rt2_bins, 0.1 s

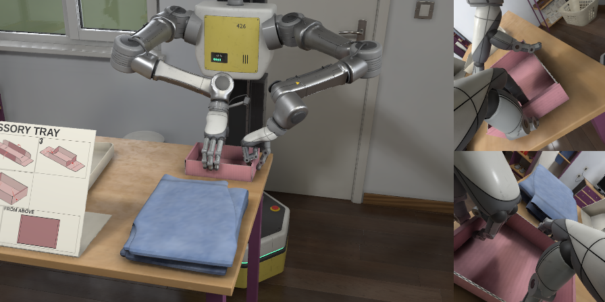R 609 63 34, -6 0 -100, 100 1 -6, 104, tips 6 -34 119, 25 135 118, 7 134 120, -12 134 117. L 615 177 21, 1 1 -100, 0 100 1, 0, tips 17 -39 133, 18 -60 134, 8 -49 66, -11 -46 62. Base. Camera 2023 365 716, -89 -18 -41, -20 98 1

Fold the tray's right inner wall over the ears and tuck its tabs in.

0 128 128 129 128 128 128 0 129 126 127 128 128 128 128 128 128 128 128 128 128 128 132 128 128 128 242 127 132 128 128 124 128 127 128 131 128 129 130 128 128 128
